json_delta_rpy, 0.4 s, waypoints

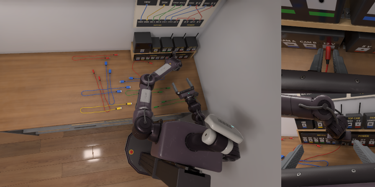R 490 0 189, 83 56 -9, 56 -83 0, 110. L 754 98 46, 67 24 -71, 34 -94 0, 21. Base. Camera -25 309 1149, 34 -4 -94, 22 -97 12

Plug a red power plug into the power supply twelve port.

{"right": {"position": {"x": -0.6, "y": -0.5, "z": 0.5}}, "left": {"position": {"x": -35.0, "y": -9.9, "z": 33.8}, "rotation": {"roll": 0.6, "pitch": 0.3, "yaw": -6.3}}}
